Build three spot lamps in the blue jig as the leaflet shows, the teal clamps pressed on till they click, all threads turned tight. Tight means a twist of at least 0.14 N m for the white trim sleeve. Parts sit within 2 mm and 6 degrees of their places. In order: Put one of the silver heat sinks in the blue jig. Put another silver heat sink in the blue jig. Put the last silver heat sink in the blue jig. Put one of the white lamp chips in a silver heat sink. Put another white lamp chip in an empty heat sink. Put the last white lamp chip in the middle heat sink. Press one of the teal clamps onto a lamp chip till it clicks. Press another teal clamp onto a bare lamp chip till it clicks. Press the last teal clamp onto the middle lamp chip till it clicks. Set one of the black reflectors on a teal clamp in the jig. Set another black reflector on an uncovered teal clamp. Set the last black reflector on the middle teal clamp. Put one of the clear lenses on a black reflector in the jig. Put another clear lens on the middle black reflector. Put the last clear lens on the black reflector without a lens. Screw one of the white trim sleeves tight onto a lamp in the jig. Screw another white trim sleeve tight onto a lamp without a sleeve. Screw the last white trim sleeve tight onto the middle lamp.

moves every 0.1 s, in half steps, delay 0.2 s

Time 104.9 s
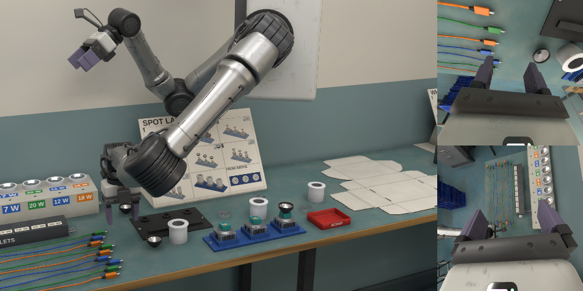C518 R404564622433560457453510587094e470600680 L438663586500600500592500539058e469599516

L488520605
L488520605
L485520604e483508605
L485520604e487504607
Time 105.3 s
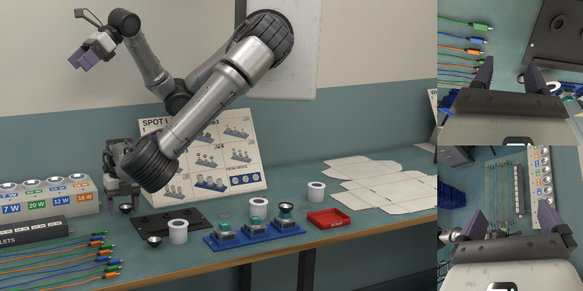C518 R404564622433560457453510587094e470600680 L435667605500600499592500540058e465603531

L485520604e492502609
L489520602e500500612
L490518588e505496598
L490518570e508494583
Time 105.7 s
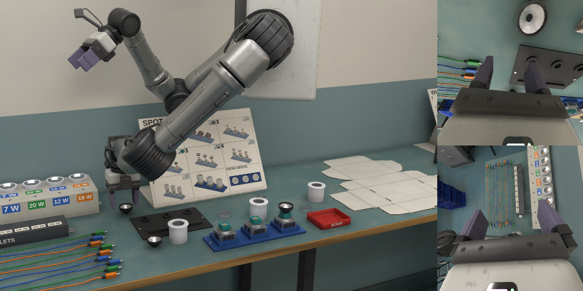C518 R404564622433560457453510587094e470600680 L432671626500600499592500540058e462604553

L495518538e507496550
L498514514
L498508501
hold
